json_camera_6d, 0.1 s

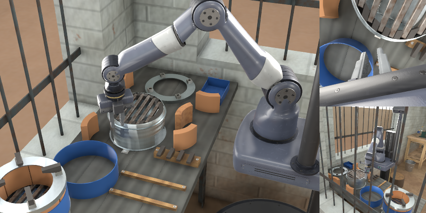R -145 55 1537, 0 76 65, 95 -20 24, 22. Base. Camera 1073, -2 -82 -57
{"arm": {"position": [-0.145, 0.055, 1.537], "rotation": [-0.314, -0.615, 0.723, 0.949, -0.200, 0.243], "gripper": 0.022}, "base": [0.000, 0.000, 0.000]}

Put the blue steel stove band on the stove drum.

{"arm": {"position": [-0.156, 0.091, 1.514], "rotation": [-0.550, -0.489, 0.677, 0.835, -0.329, 0.441], "gripper": 0.051}, "base": [0.000, 0.000, 0.000]}
